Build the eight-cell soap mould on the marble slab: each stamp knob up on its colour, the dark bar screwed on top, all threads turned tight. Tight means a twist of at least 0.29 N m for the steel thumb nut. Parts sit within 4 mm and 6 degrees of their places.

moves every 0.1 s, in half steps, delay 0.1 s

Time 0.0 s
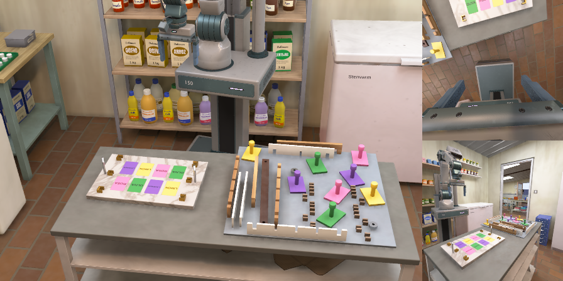C533 R467680653500600499406500534110e493583729

hold
B497500506
B488500521
B478499540
R504498504 B470498555
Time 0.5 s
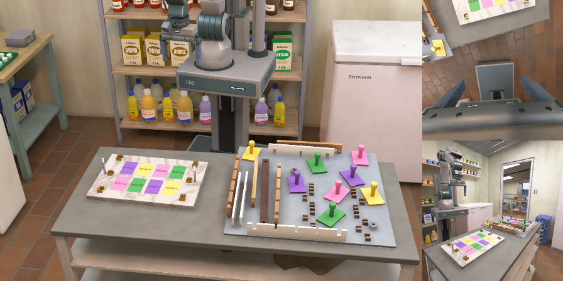C533 R471680654500600499405500531110e494583730

B468498558
B472499548
B482499531
B493500513
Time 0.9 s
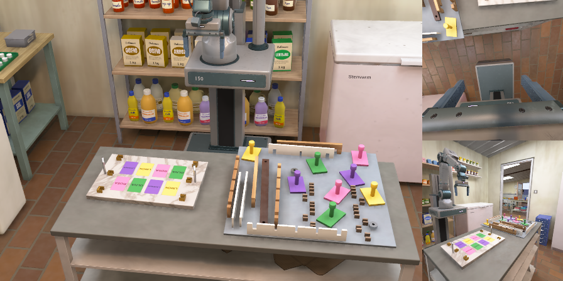C533 R490679663500600499401500516110e500583741

R496502496 B499500507
B501500513
B501500527
R504498500 B500500540
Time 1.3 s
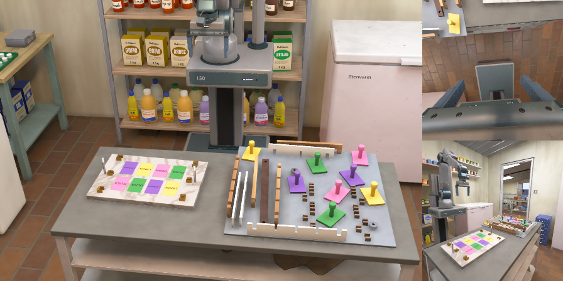C533 R493680663500600499401500512110e502583743

B500500550
B500500558
B500500565
B500500571
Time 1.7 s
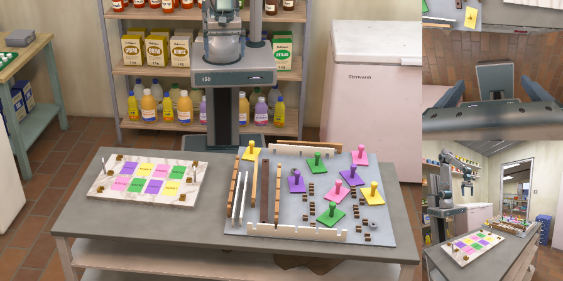C533 R509679663500600499400500498110e505583743

B500500576
B500500581
B500500584
B500500586
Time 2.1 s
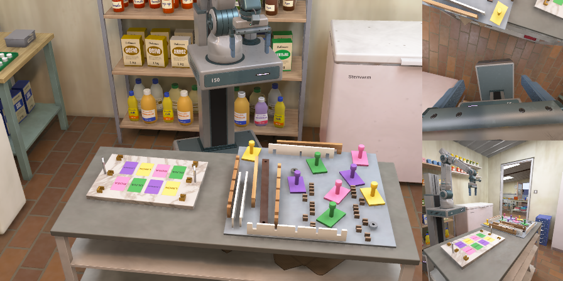C533 R531679666501600499403500476110e510583743

B500500585
B500500584
B500500581
B500500577
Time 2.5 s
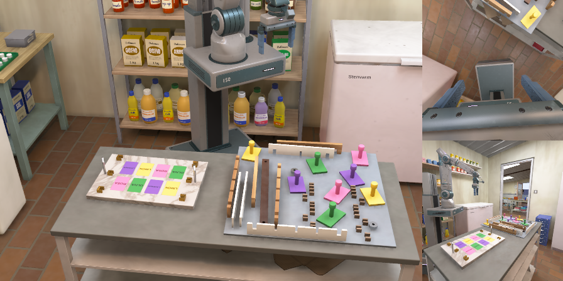C533 R555679676501600500412500453110e515583745

B500500570
B500500563
B500500555
B500500547
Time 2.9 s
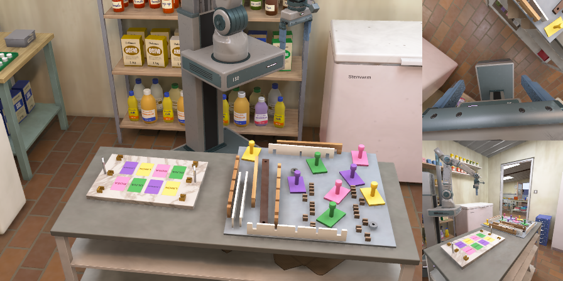C533 R571679687501600500422500437110e519583748

B500500537
B500500526
B500500515
R498500498 B502500506
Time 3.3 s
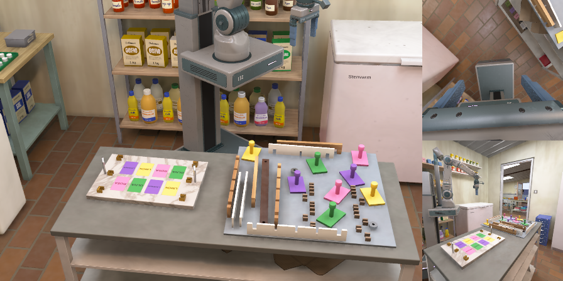C533 R579679694501600500429500429110e521583749

B510500503
B525500506
B540500511
B552501515
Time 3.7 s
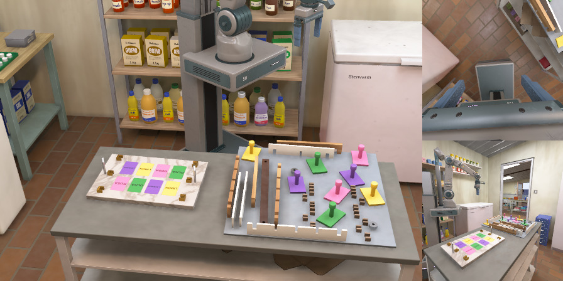C533 R584679691501600500430500428110e524583747

B559501517
B561501517
B558501515
B551501513
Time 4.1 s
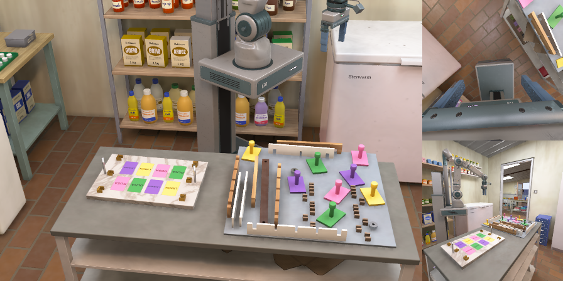C533 R605680678501600500434500425110e542583732

B539500510
B524500505
hold
B502500495
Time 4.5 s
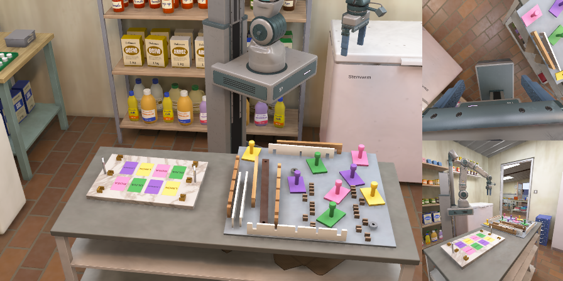C533 R618680670501600500435500424110e555583721

B502500485
B506500472
R500502498 B508500461
B510500453
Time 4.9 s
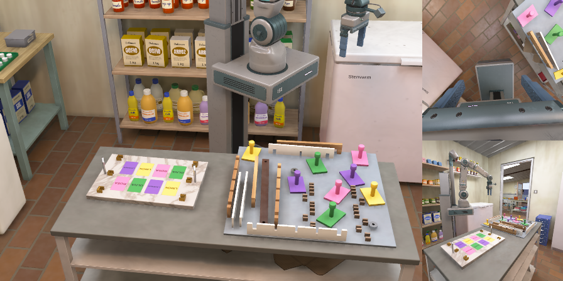C533 R616679666501600500432500427110e556583720

B512500445
R500500498 B514499438
B516499431
B517499426
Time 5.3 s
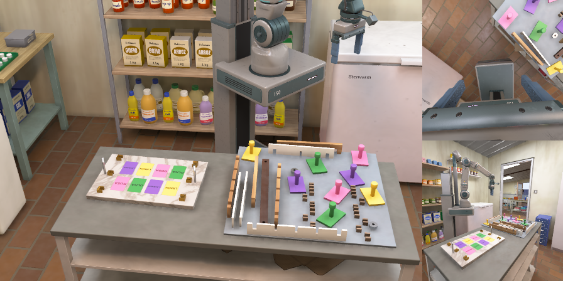C533 R607680650501600500421500439110e557583714

B517499421
B518499417
R498500500 B519498414
B519498414
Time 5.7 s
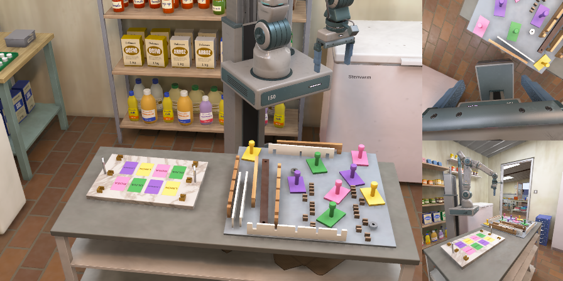C533 R591679632501600499409500458110e556583705

B519498414
B519498417
B518498419
B517499423
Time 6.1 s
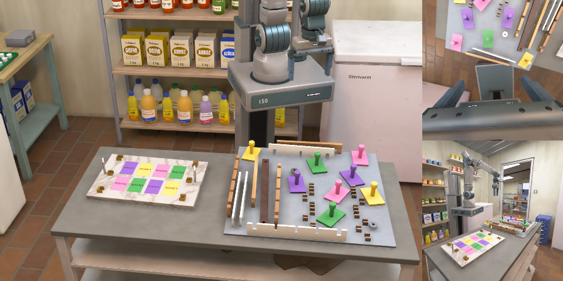C533 R569680616500600499402500482110e553583695

B516499428
B515499434
B513499440
B511499449
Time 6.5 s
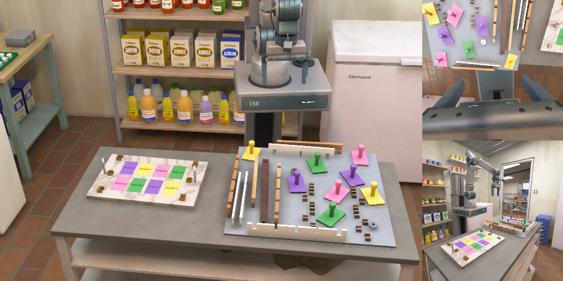C533 R549680607500600499400500502110e549583688

B509499459
B508499468
R502500500 B505499478
B503499487
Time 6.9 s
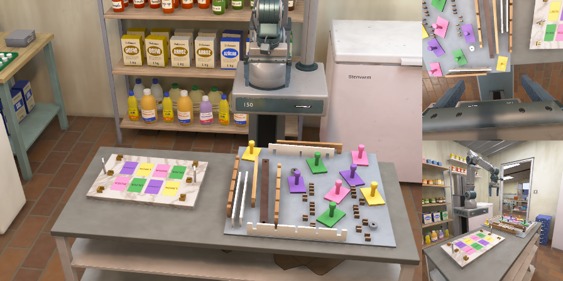C533 R536680604500600499401500513110e546583684

hold
hold
hold
hold
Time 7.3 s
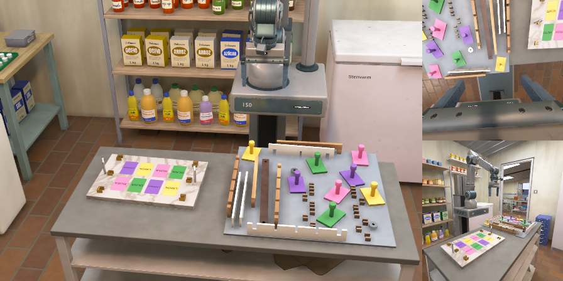C533 R535680604500600499401500515110e545583683

R502504488 B500500500
R506512474
R511532456
R515554444500500500460
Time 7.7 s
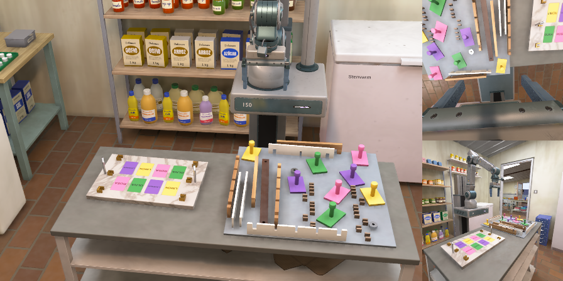C533 R536681601500600499401500515110e545584681

R517578430500500500460
R517590422500500500460
R518598420500500500460
R519598422498500500460
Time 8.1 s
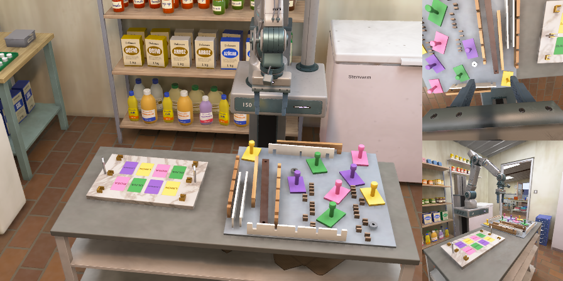C533 R539698586500600500401500515053e545588661

R519600424498500500489
R517600428
R513596440
R509586452
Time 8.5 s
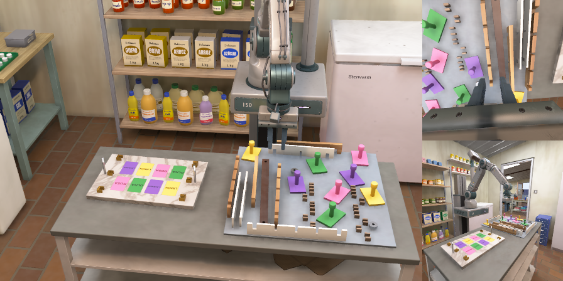C533 R543718571500600500401500515027e545599639

R505564470
R504544484
R502522494
hold
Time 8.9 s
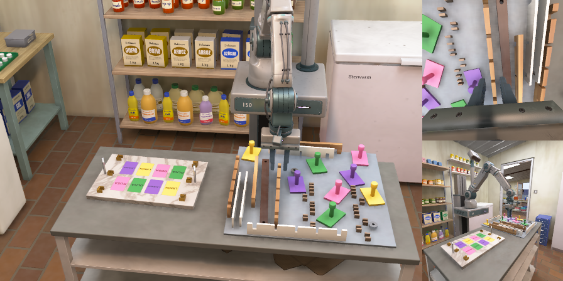C533 R544731565500600500401500515027e545608627

hold
hold
hold
R500522500
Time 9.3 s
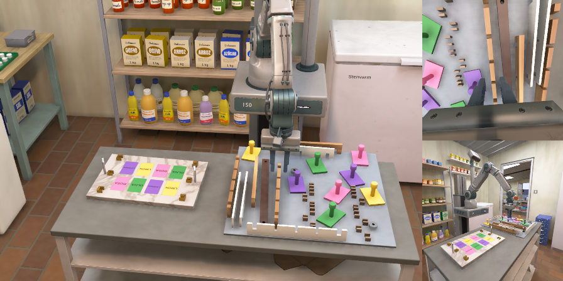C533 R544731565500600499401500515027e545609626

R500544500
R500564500
R500568500
R500558500
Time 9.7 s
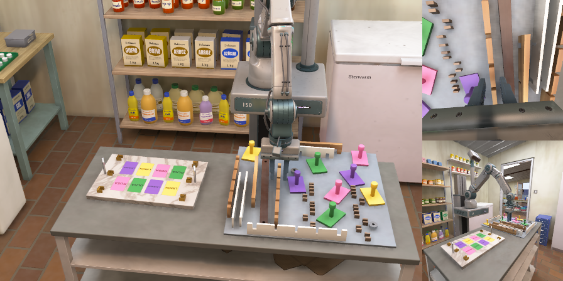C533 R544741565500600499401500515027e545613622

R500540500
R500518500
hold
hold
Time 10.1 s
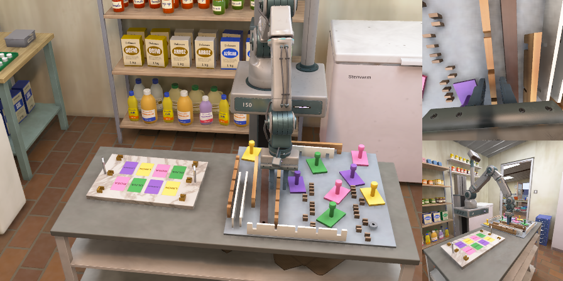C533 R544748565500600499401500515027e545618618

R500500500500500500473
hold
hold
hold
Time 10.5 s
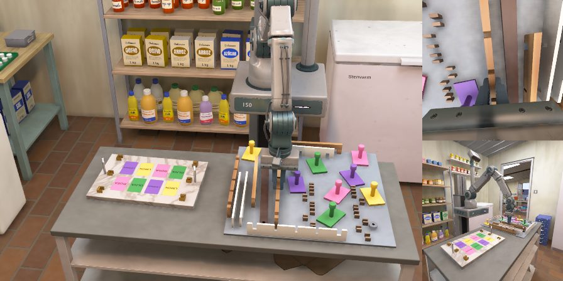C533 R544748565500600499401500515010e545619617

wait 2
R500484500
R498468500
R490454500500502500500
R480452500500504500500
R458454499500510500500
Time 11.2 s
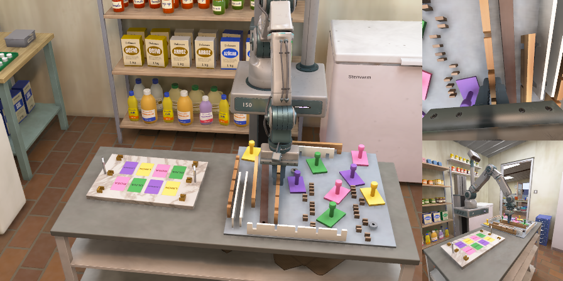C533 R544743565500600499401500515010e545615620

R436458497500518500500
R408464496500530500500
R390470496500544500500
R378478496500556500500
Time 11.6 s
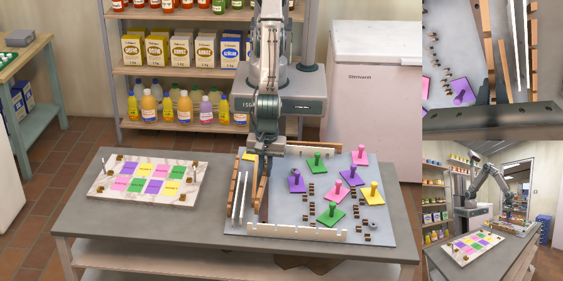C533 R531734564500600500404500528010e540611624

R372486496500566500500
R372492496500572500500
R372496496500574500500
R374498496500576502500
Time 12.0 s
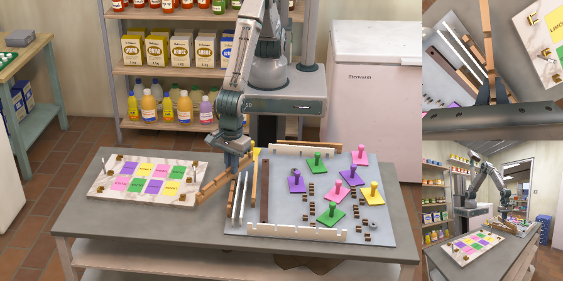C533 R505731563500600500426500567010e530613624

R374500496500576502500
R372502496498574502500
R370506496498572500500
R370512496500564500500
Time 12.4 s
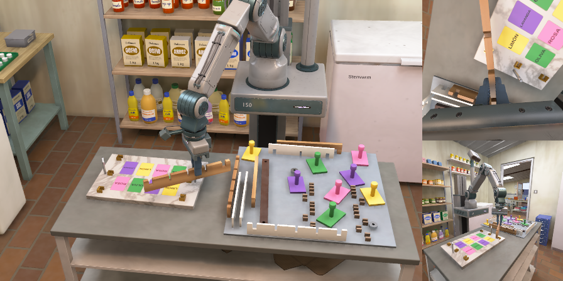C533 R479731563500600500472500596010e521621620

R376516496500554502500
R392522498500540502500
R412526498498528502500
R442530499498516500500
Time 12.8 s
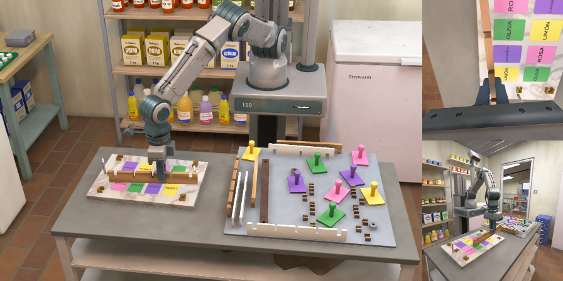C533 R454734562500600500511500599010e509634617

R468530499498508500500
R488518498
hold
hold
